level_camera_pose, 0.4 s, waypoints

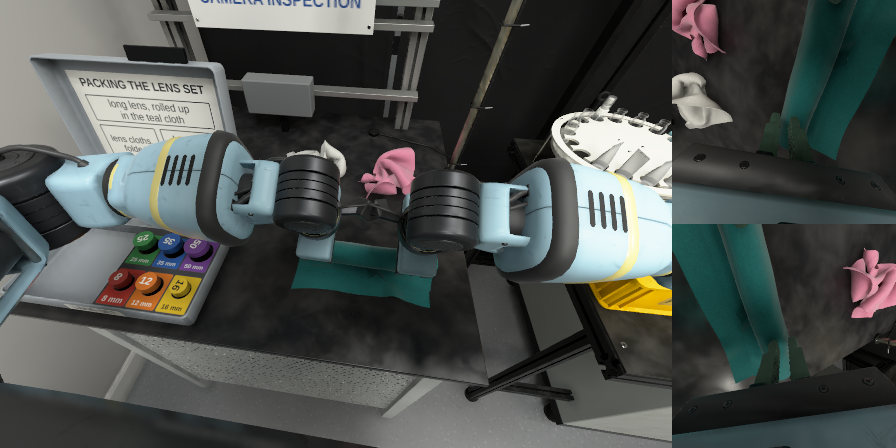R 120 404 283, 4 91 42, 14 -42 90, 14. L -16 404 308, 8 91 42, -14 42 -89, 13. Base. Head 8 50. Camera 458, 0 77 64, 100 0 0
R530601321504591542514458590014 L496601327508591542486542411013 B500500500 E500500

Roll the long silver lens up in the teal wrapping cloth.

R530602320504591542514458590014 L496602327508591542486542411014
